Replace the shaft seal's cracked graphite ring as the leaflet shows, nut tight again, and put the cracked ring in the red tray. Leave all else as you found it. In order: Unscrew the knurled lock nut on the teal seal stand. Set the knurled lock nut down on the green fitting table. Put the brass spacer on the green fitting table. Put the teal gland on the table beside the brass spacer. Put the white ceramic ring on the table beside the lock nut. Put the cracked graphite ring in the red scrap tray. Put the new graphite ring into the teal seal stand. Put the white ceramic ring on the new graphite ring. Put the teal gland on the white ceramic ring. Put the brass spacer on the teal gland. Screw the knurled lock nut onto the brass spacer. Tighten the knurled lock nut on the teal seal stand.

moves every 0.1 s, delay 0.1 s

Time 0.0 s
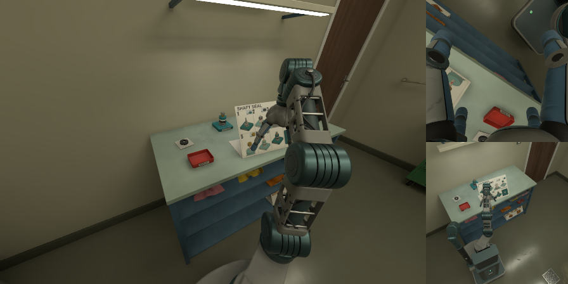C534 R564581372500600500405500468160t500407658i593500658m500593658r407500658e557554311

hold
R500498500
R500494500e500494500
R500488500e500487499
R500483500e500481499
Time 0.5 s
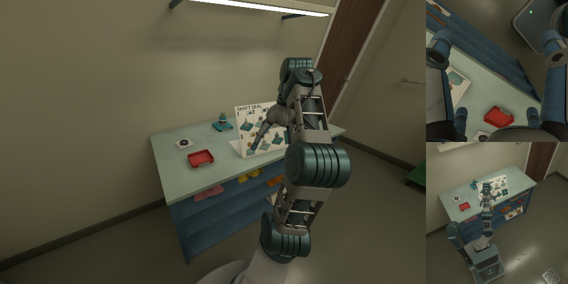C534 R564581372500600500405500468160t500407658i593500658m500593658r407500658e557555312

R500478500e500479501
R500473500e499479503
R500474500e498478502
R500476500e498478500
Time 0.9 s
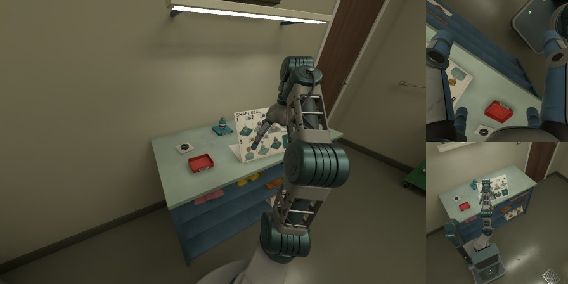C534 R564579372500600500405500468160t500407658i593500658m500593658r407500658e557555312

R500477500e500478499
R500476500e499477499
R500477500e500477499
R500478500e501478499
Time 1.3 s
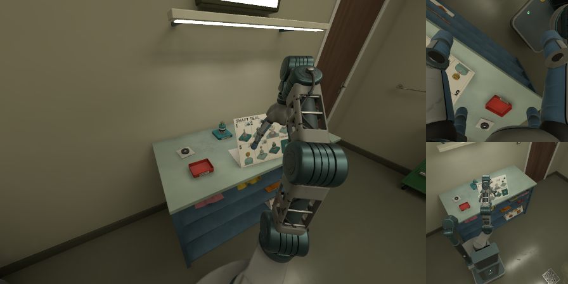C534 R564579372500600500405500468160t500407658i593500658m500593658r407500658e557556312

R500477500e499478499
R500477500e500478500
R499477500e501478500
R500477500e500478499
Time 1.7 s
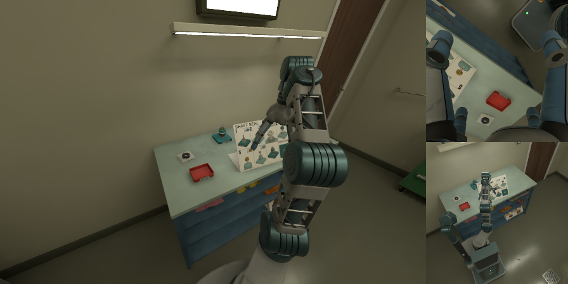C534 R564579372500600500405500468160t500407658i593500658m500593658r407500658e557555312

R500477500e500478499
R500477500e501478500
R501479500e502478499
R500483500e502478497
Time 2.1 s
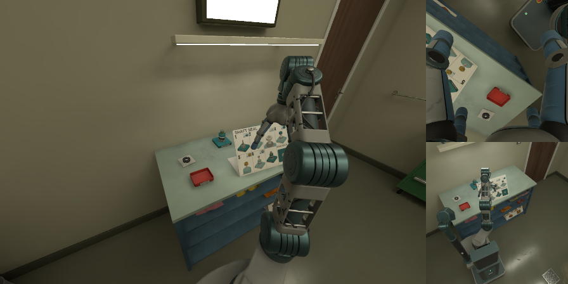C534 R564580372500600500405500468160t500407658i593500658m500593658r407500658e557555312

R499488500e501483497
Re500492498
hold
hold
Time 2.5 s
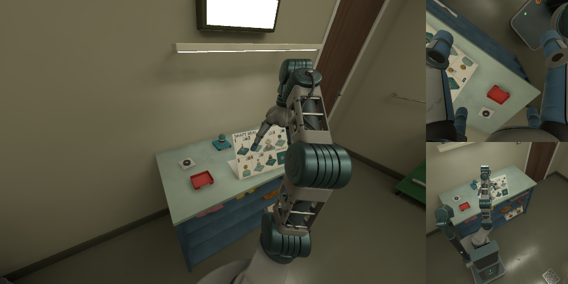C534 R564581372500600500405500468160t500407658i593500658m500593658r407500658e557554311

R500499500
hold
hold
B499500498
B493500490
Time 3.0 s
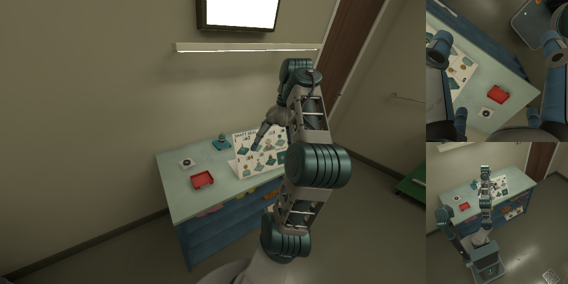C534 R564581372500600500405500468160t500407658i593500658m500593658r407500658e557554311

B484500478
R502499498 B476501464
R502499498 B468501452
B461502444
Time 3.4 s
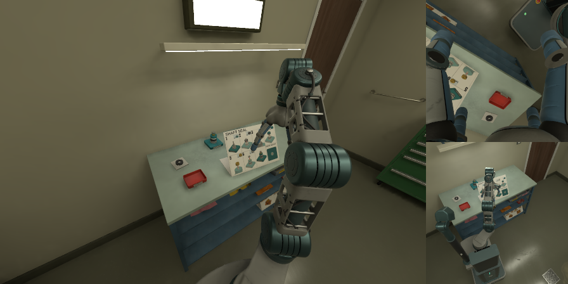C534 R564581372500600500405500468160t500407658i593500658m500593658r407500658e556554313

R501499498 B455503437
B451503430
B449503428
B448504427
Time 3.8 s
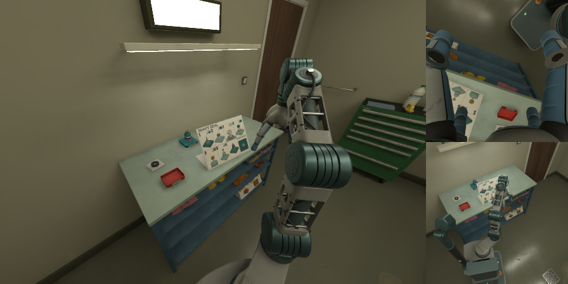C534 R564581372500600500405500468160t500407658i593500658m500593658r407500658e555554315

B449504427
B451503433
B455503440
B461502446
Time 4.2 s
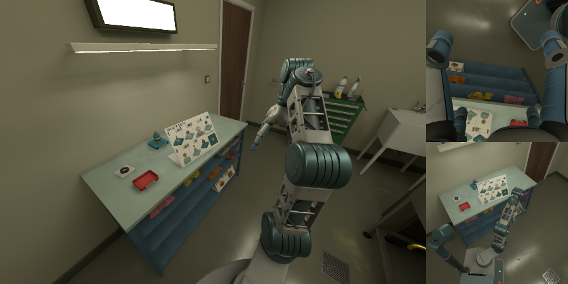C534 R564581372500600500405500468160t500407658i593500658m500593658r407500658e555554314

B468502455
B476501466
R498500501 B485501479
B494501491
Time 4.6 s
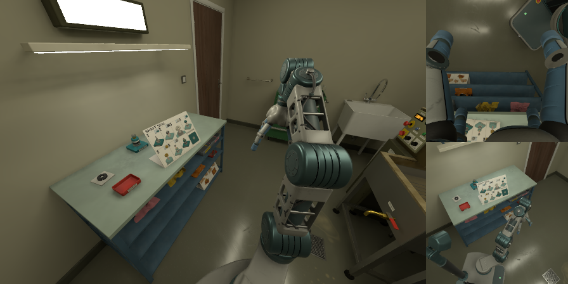C534 R564581372500600500405500468160t500407658i593500658m500593658r407500658e557554313

R498501502 B504501493
B514500483
B524500466
R501500501 B534499452
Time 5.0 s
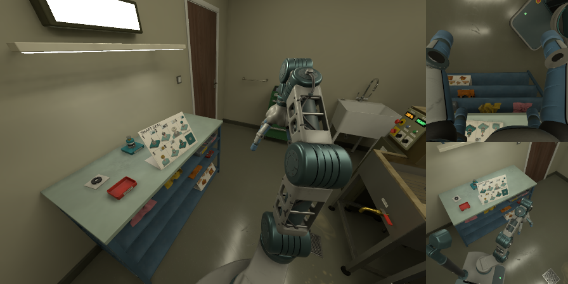C534 R564581372500600500405500468160t500407658i593500658m500593658r407500658e557554311

R501500501 B543498442
B550497434
B555497429
R501500500 B558496425
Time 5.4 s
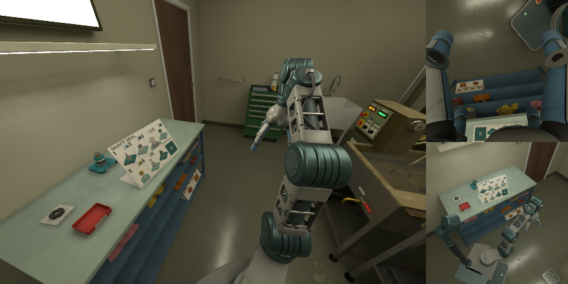C534 R564581372500600500405500468160t500407658i593500658m500593658r407500658e557554309

B559496423
B558495425
B555496429
B550496437
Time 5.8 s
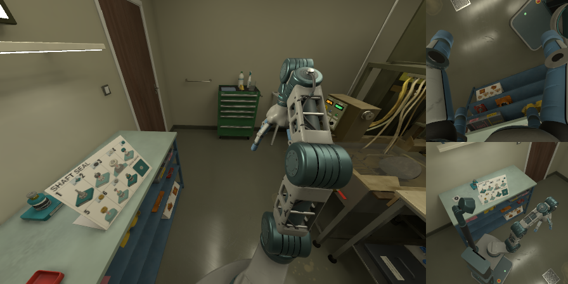C534 R564581372500600500405500468160t500407658i593500658m500593658r407500658e557554309

B544497446
B536498456
B527498469
R499499499 B516499481
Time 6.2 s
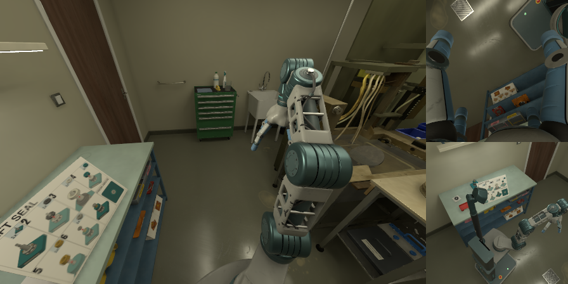C534 R564581372500600500405500468160t500407658i593500658m500593658r407500658e557554310

B507499495
B503499505
B505499512
B510499519
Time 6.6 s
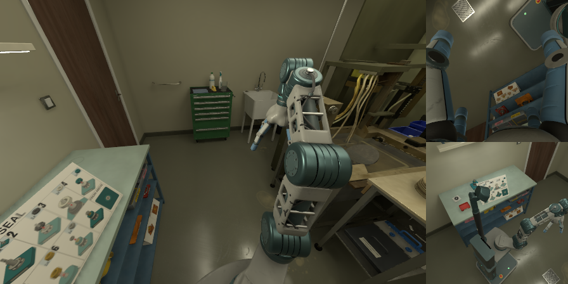C534 R564581372500600500405500468160t500407658i593500658m500593658r407500658e558554311

B514499527
R498501501 B517500535
B521500542
B525500548
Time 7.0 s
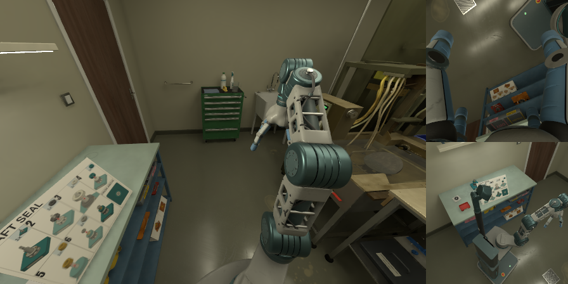C534 R563581372500600500405500468160t500407658i593500658m500593658r407500658e558554310

B528501555
B531501563
B534502568
R499500501 B537502573
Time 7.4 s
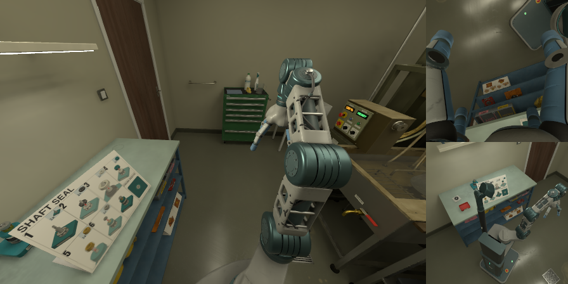C534 R563581372500600500405500468160t500407658i593500658m500593658r407500658e559554309

B539503577
B541503579
B543503581
B544504583
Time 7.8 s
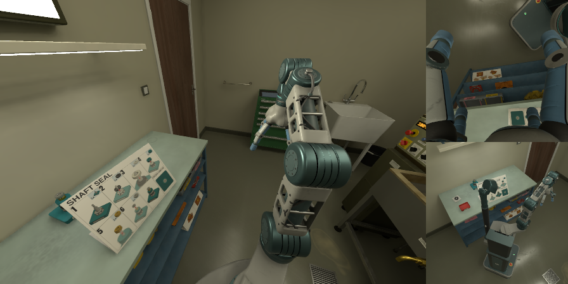C534 R563581372500600500405500468160t500407658i593500658m500593658r407500658e559554309

B544504586
B545504585
B545504583
B545504583
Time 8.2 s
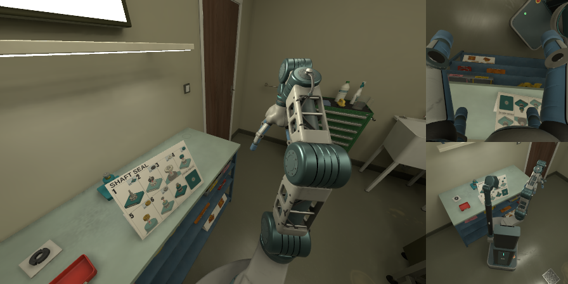C534 R563581372500600500405500468160t500407658i593500658m500593658r407500658e560554308

B544504581
B543504579
B542504575
B540504571
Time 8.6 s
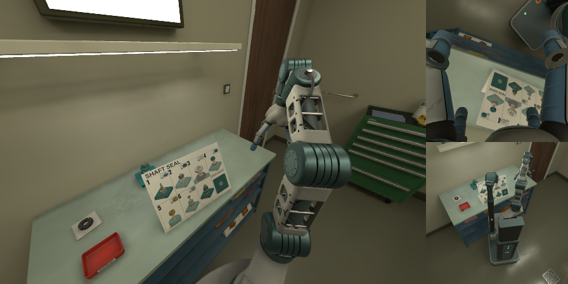C534 R563581372500600500405500468160t500407658i593500658m500593658r407500658e559554308

B538503567
B536503562
B533503558
B530503553
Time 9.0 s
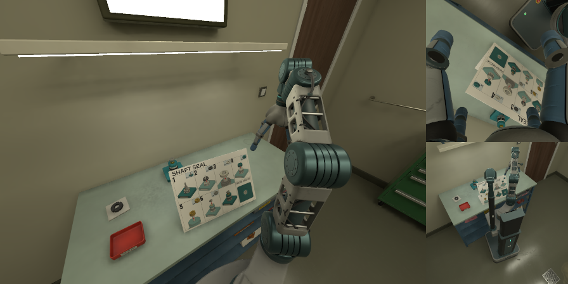C534 R563581372500600500405500468160t500407658i593500658m500593658r407500658e559554309

R500499499 B527502546
B523502539
B519502534
B516502529
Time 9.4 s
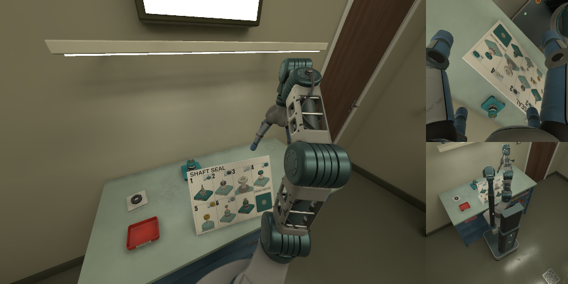C534 R563581372500600500405500468160t500407658i593500658m500593658r407500658e558554310

R501500499 B513501522
B508501515
B504501508
hold
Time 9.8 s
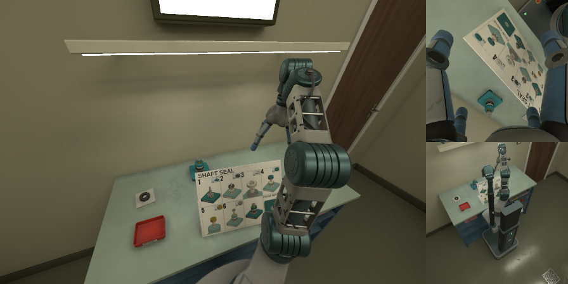C534 R563581372500600500405500468160t500407658i593500658m500593658r407500658e558554311

hold
hold
hold
R499501501 B500500500
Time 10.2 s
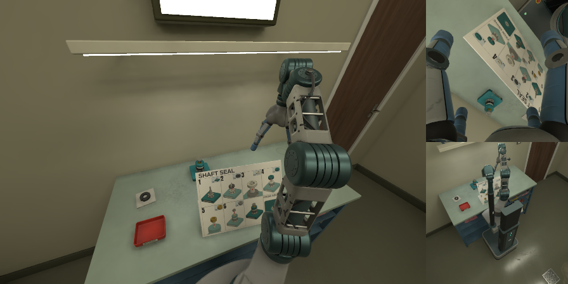C534 R563581372500600500405500468160t500407658i593500658m500593658r407500658e557554311

R495503508500503500500
R488508519500507500500
R479516532500512500500
R468523542500516500500e481503530
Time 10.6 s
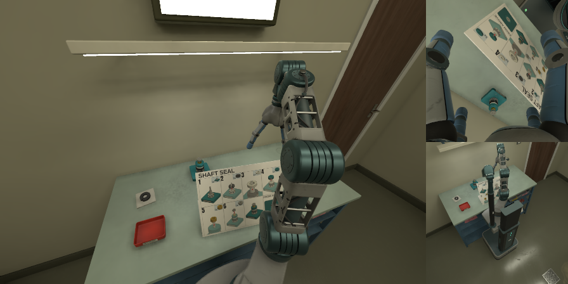C534 R560583378500600500403500475160t500407658i593500658m500593658r407500658e556554314

R458529549500521500500e473504536
R447536554500524500500e467506539
R437542554501526500500e462508540
R430546550501528499500e457510538
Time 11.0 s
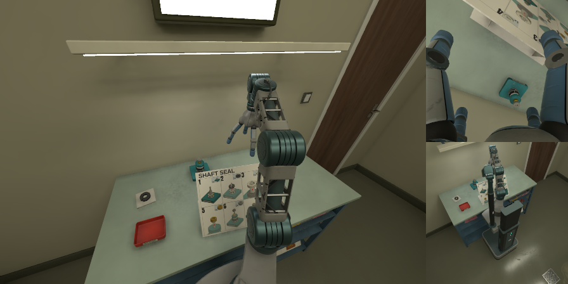C534 R541597398500600499400500506160t500407658i593500658m500593658r407500658e546556329

R424549544501529499500e452512534
R422551536501528500500e450513529
R425551526501527500500e452514523
R431547518502525500500e455513516
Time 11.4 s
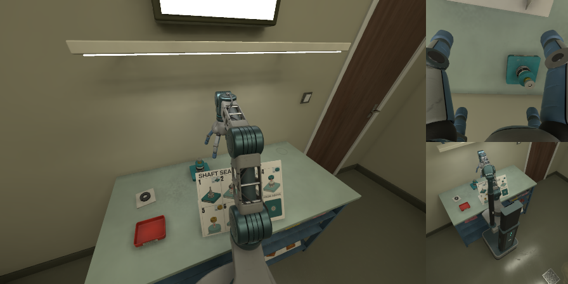C534 R509618415500600499411501546160t500407658i593500658m500593658r407500658e526562345

R440541511502521500500e460512511
R450533505501516500500e467510507
R464525502501512501500e476507503
R479515501501507501500e486504500
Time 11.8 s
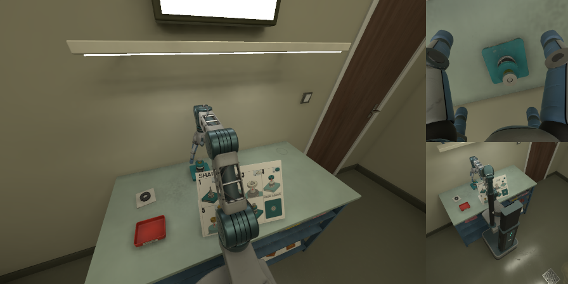C534 R486635419501600499428501570160t500407658i593500658m500593658r407500658e509568351

R492506500501503500500e495501499
hold
hold
hold
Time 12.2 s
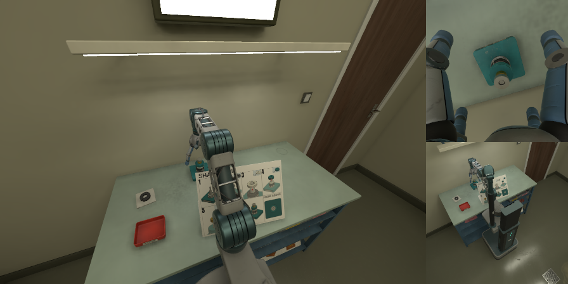C534 R482637419500600500432500573160t500407658i593500658m500593658r407500658e505569351

R499501501500523500500t500504500i495500500m500496500r505500500
R499502503500546501500t500512500i488500500m500488500r512500500
R498504504500556500500t500512500
R499505506501557500500t500511499i489500499m500489499r511500499
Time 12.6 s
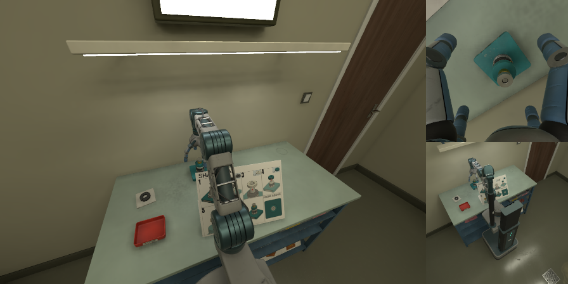C534 R482638420500600500468500595152t500415658i585500658m500586658r415500658e504569352

R498507508501557500500t500511500i489500500m500489500r511500500
R498509509500556500500t500512500i489500500m500489500r511500500
R497510509500556500500t500512500i488500500m500488500r512500500
R497510508501556500500t500511500i489500500m500489500r511500500
